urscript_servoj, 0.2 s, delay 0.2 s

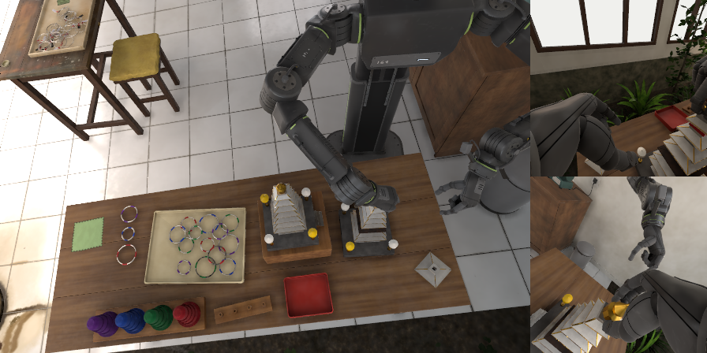R joints 104 34 -114 78 139 -60 -69, 554 -104 1123, 0 -2 -100, -10 100 -2, 25, tips 14 20 105, 19 58 105, 5 57 104, -8 35 47, -18 35 42. L joints 74 49 -82 112 50 -45 92, 555 61 1115, 3 -64 -77, -100 -5 0, 29, tips 12 -11 105, 12 -67 106, 6 -37 62, -8 -34 55, -18 -33 50. Torso joints 845. Base. Camera 896 -281 2073, -41 -14 -90, -3 99 -14
servoj([1.8166, 0.5910, -1.9831, 1.3596, 2.4289, -1.0483, -1.1957]) # right
rq_move(177) # right
set_thumb([0.014, 0.020, 0.105]) # right
set_index([0.019, 0.058, 0.105]) # right
set_middle([0.005, 0.057, 0.104]) # right
set_ring([-0.008, 0.035, 0.047]) # right
set_little([-0.018, 0.035, 0.042]) # right
servoj([1.2932, 0.8530, -1.4247, 1.9557, 0.8783, -0.7772, 1.5971]) # left
rq_move(163) # left
set_thumb([0.012, -0.011, 0.105]) # left
set_index([0.012, -0.067, 0.106]) # left
set_middle([0.006, -0.037, 0.062]) # left
set_ring([-0.008, -0.034, 0.055]) # left
set_little([-0.018, -0.033, 0.050]) # left
set_torso([0.845])
set_base([0.000, 0.000, 0.0000])

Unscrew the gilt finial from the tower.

servoj([2.2606, 0.4768, -2.5565, 1.7996, 1.9969, -0.2900, 0.1985]) # right
rq_move(163) # right
set_thumb([0.013, 0.018, 0.105]) # right
set_index([0.020, 0.060, 0.105]) # right
set_middle([0.006, 0.060, 0.105]) # right
set_ring([-0.008, 0.034, 0.050]) # right
set_little([-0.017, 0.033, 0.045]) # right
servoj([1.2935, 0.8524, -1.4254, 1.9521, 0.8819, -0.7758, 1.5943]) # left
rq_move(164) # left
set_middle([0.006, -0.037, 0.061]) # left
set_little([-0.018, -0.033, 0.049]) # left
